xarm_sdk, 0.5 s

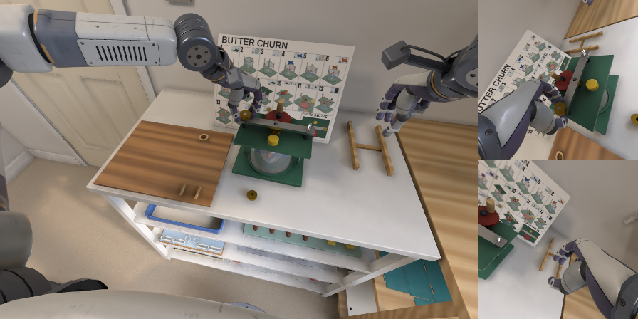R 531 -222 232, 0 0 -100, 100 -8 0, 36, tips 15 22 124, 23 72 126, 6 72 125, -10 41 66, -21 39 59. L 565 94 179, 0 0 -100, -73 69 0, 31, tips 15 -24 124, 23 -70 125, 6 -70 125, -10 -40 66, -22 -40 58. Base. Head 12 51. Camera 125 16 532, 62 13 -77, 21 -98 0
right.set_servo_cartesian([531.2, -222.1, 232.5, -180.0, -0.1, 85.4])
right.set_gripper_position(314)
right.move_thumb(14.9, 21.6, 124.5)
right.move_index(23.3, 72.0, 125.5)
right.move_middle(5.9, 72.2, 125.4)
right.move_ring(-9.7, 40.5, 65.9)
right.move_little(-21.1, 39.0, 59.3)
left.set_servo_cartesian([564.5, 94.2, 178.9, -179.9, 0.2, -133.3])
left.set_gripper_position(273)
left.move_thumb(14.7, -24.2, 123.9)
left.move_index(23.5, -69.9, 125.0)
left.move_middle(6.3, -70.1, 125.3)
left.move_ring(-10.0, -40.0, 65.9)
left.move_little(-21.8, -39.7, 58.1)
base.move(0.0, 0.0, 0.0)
head.move(11.9, 50.6)

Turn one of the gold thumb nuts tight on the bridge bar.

right.set_servo_cartesian([531.1, -222.1, 232.5, -179.9, -0.1, 85.4])
right.set_gripper_position(319)
right.move_thumb(15.0, 21.7, 124.5)
right.move_index(23.3, 72.1, 125.5)
right.move_middle(5.9, 72.3, 125.4)
right.move_ring(-9.7, 40.6, 66.0)
right.move_little(-20.9, 39.1, 58.6)
left.set_servo_cartesian([564.6, 92.4, 179.2, -180.1, 0.1, -79.3])
left.set_gripper_position(274)
left.move_thumb(14.8, -24.3, 123.7)
left.move_middle(6.3, -69.6, 125.2)
left.move_ring(-10.0, -39.9, 65.6)
left.move_little(-20.9, -39.5, 59.4)
base.move(0.0, -0.1, 0.0)
